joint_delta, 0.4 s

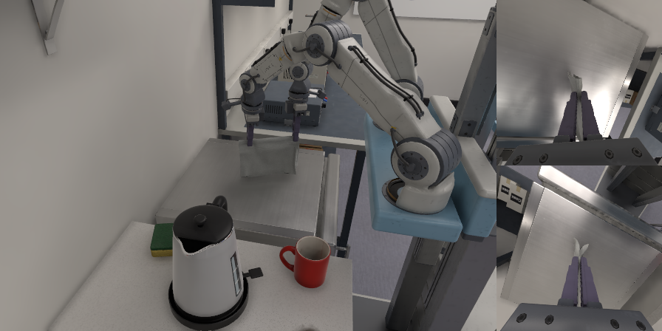R joints 10 24 133 0 23 -32, 587 -240 162, 0 0 -100, -37 93 0, 4. L joints -35 51 77 11 40 -132, 737 -172 162, 10 -22 -97, 35 -90 24, 7. Torso joints 822. Camera 490 878 745, 20 -82 -54, -97 -23 0

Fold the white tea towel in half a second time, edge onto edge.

R361544579503377636502 L554451708577355361497
